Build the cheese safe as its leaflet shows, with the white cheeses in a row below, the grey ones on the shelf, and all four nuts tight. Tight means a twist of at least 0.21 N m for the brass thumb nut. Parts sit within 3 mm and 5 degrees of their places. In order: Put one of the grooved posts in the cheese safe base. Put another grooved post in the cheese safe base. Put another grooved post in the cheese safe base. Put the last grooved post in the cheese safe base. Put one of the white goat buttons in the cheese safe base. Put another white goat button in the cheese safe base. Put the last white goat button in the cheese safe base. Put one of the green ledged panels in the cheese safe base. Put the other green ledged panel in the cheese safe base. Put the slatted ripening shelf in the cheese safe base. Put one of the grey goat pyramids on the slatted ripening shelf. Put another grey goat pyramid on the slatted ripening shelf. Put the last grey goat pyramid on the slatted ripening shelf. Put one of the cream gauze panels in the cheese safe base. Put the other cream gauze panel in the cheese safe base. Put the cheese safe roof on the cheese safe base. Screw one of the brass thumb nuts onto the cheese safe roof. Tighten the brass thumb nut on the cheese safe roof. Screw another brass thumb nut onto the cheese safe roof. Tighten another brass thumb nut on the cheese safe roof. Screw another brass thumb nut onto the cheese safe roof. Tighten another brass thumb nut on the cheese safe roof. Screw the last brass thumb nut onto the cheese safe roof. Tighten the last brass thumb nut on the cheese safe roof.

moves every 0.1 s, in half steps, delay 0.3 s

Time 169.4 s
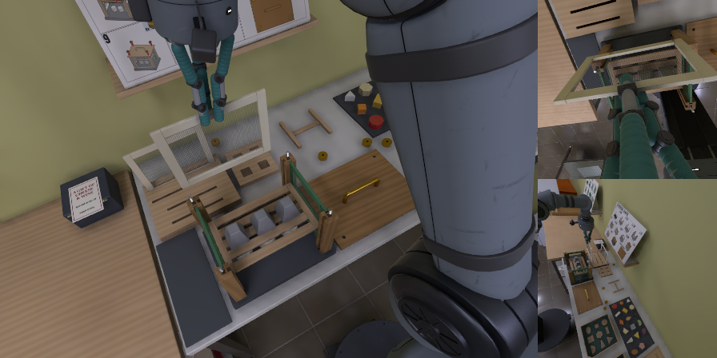C555 R470575339486599496552511585012e517507297

hold
hold
R504502495
R508504490502500499500
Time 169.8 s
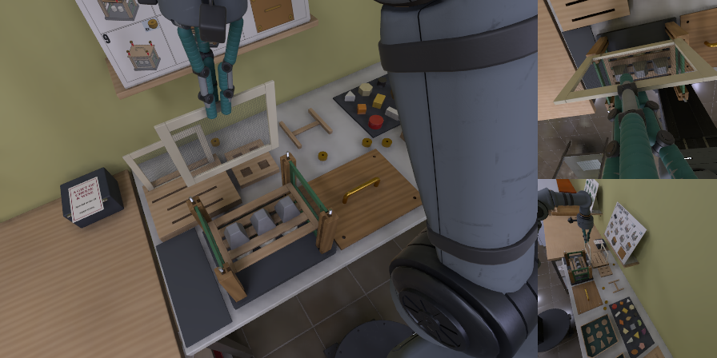C555 R473572339487599493552512584012e519506297

R510508486501498497500
R511514483501498497500
R507522488
R503528493
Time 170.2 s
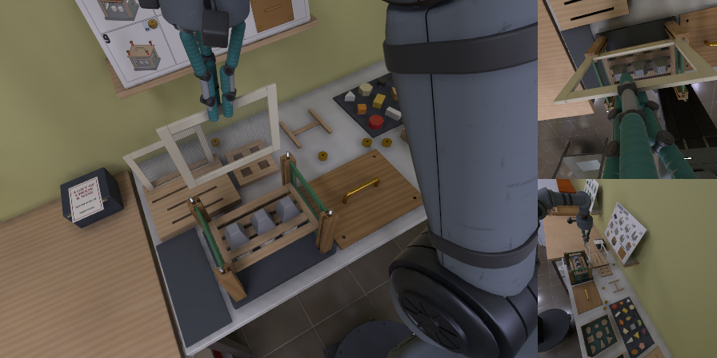C555 R474573337488599494552512585012e519506296

R502528499
R500524500
R500518500
R500512500
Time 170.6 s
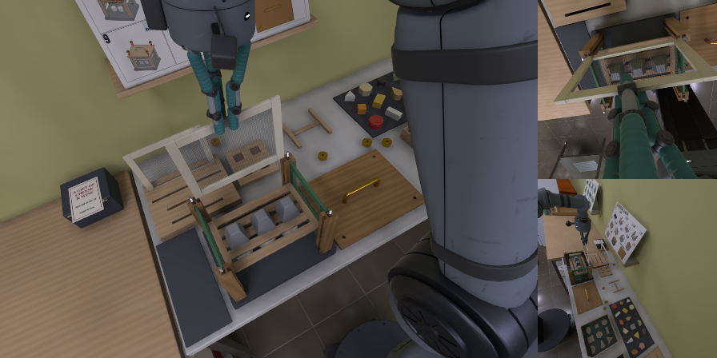C555 R475578335489599494552511585012e520505293

R500506500
R500506500
hold
hold
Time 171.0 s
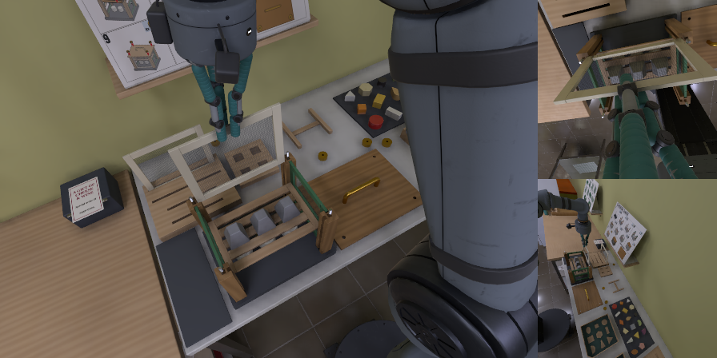C555 R475581335489599494551511585012e520505293

hold
R502510499
R500526500
R500550500
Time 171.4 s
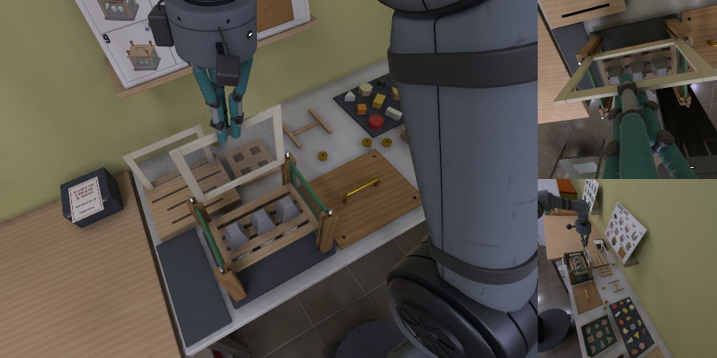C555 R475582335489599494552511585012e520505293

R500568500
R500578500
R502580499502500499500
R502582499
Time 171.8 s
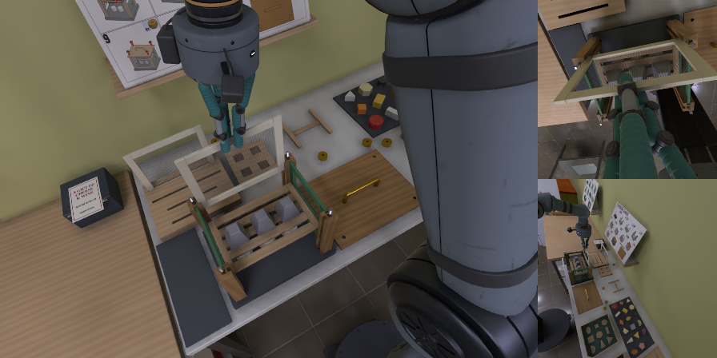C555 R475590335489599494551511585012e519505293

R500580500
R500570500
R503558501
R502542499
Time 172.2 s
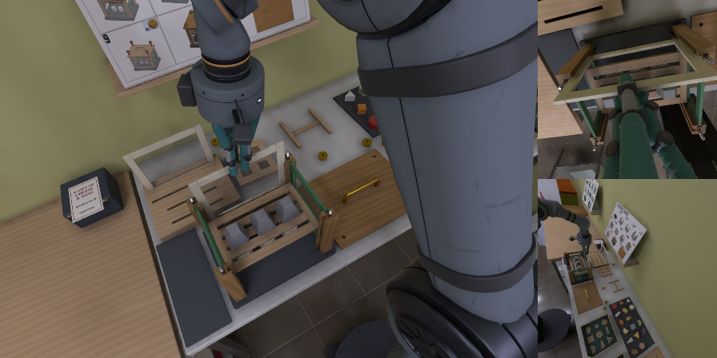C555 R475608335489599494552511585012e515508296

R500528500
R500516500
R500508500
hold
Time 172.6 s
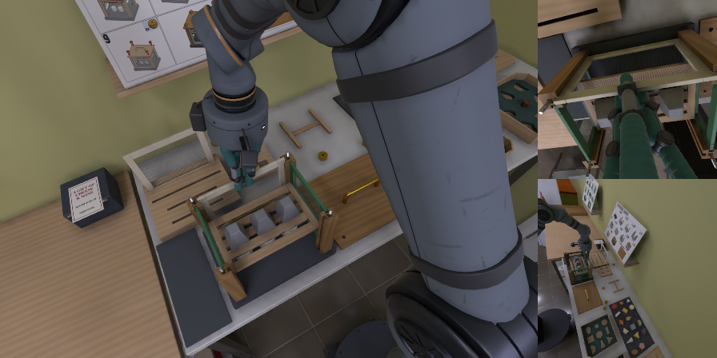C555 R475619335489599494552510585012e512512299

hold
R499504498
hold
R500500500500500500500
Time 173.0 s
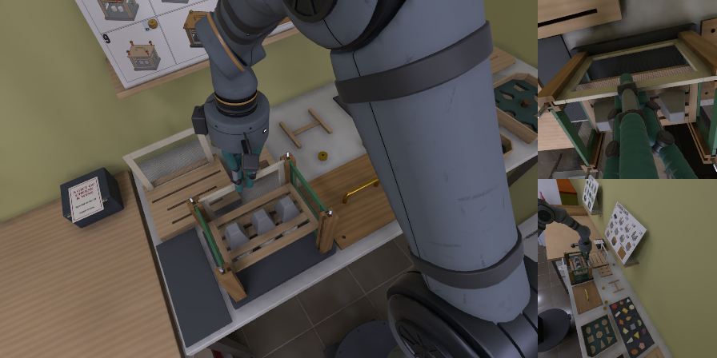C555 R476620335489599494552511585012e511513300

hold
hold
hold
R498500501500500500514
R498500501500500500513
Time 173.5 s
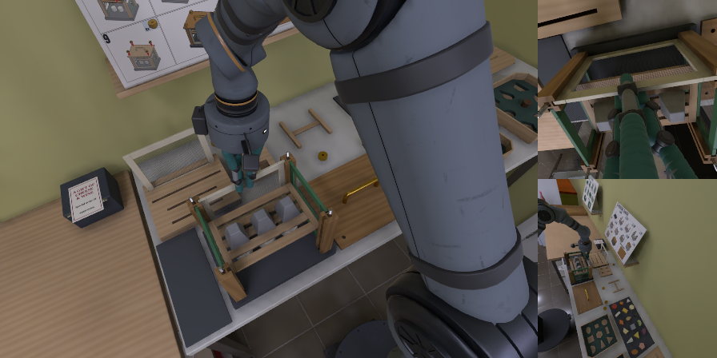C555 R476620335489599494552511585012e512513300

R500500500
hold
hold
R500496500
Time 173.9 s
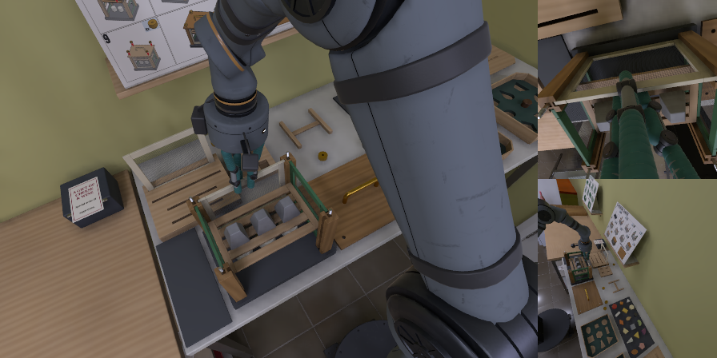C555 R475620335489599494552511585023e512513300

R500488500
R501470502499502498500
R501452504497508499500
R485452514497524502500
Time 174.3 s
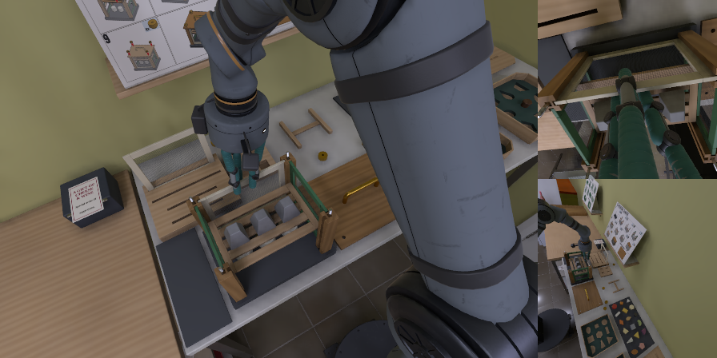C555 R475620335489599494552511585025e512513300

R464464526493544504500
R441486534490566507500
R424506540488584510500
R416516543490592514500
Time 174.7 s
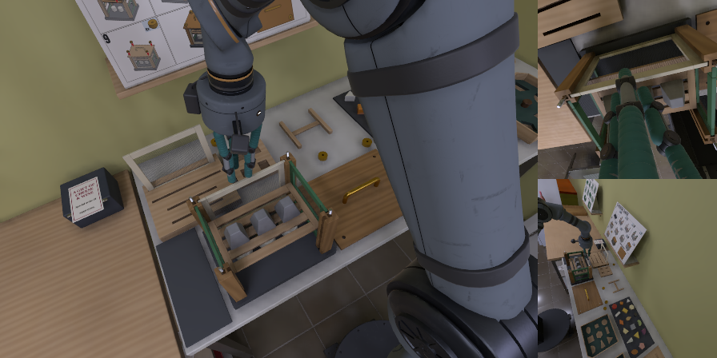C555 R474611337487599494562513578025e514511299

R415516546494594516500
R417514545498594518500
R416514547500594519500
R417514549503592519500
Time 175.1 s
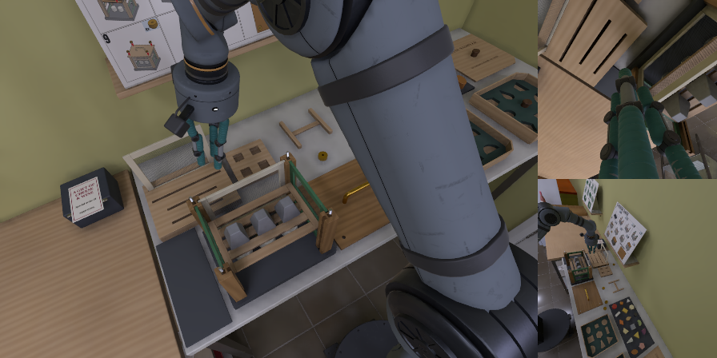C555 R458612346477597497594523526025e508517304

R419514548506592517500
R422514546510590515500
R426512544513586516500
R439510535513568513500
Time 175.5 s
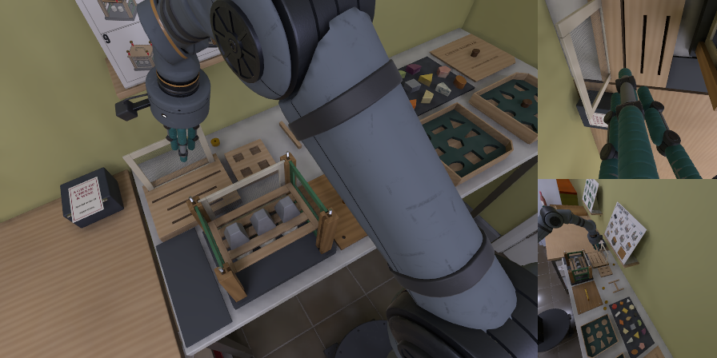C555 R440615356469594516586535462025e501524303

R457506526511548510500
R477504515508528505500
R490502507
hold
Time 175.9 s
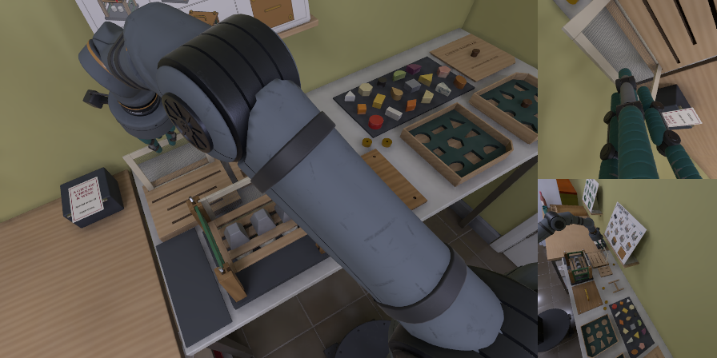C555 R427617364475590537549545425025e489536299

hold
R498506501500500500515
R498514504500500500500
R495524510500498500500
